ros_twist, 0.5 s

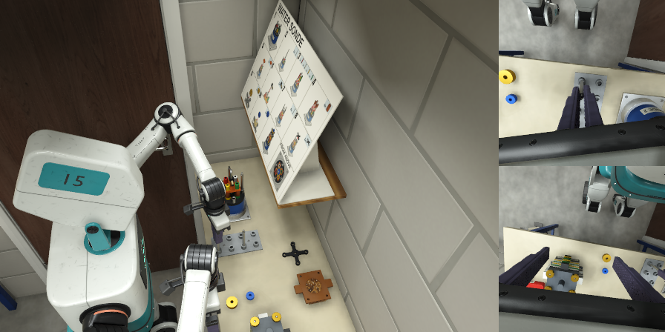R 295 -195 262, 0 0 -100, 0 100 0, 128. L 374 131 97, 0 0 -100, -22 98 0, 9. Base. Camera 280 -642 1254, 18 67 -72, 97 -25 1

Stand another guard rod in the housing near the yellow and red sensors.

right_twist: {linear: {x: 0.000, y: 0.000, z: 0.000}, angular: {x: 0.00, y: 0.00, z: 0.00}}
right_gripper: {position: 0.128}
left_twist: {linear: {x: 0.006, y: 0.025, z: 0.081}, angular: {x: 0.00, y: 0.00, z: 0.07}}
left_gripper: {position: 0.000}
cmd_vel: {linear: {x: 0.000, y: 0.000}, angular: {z: 0.000}}
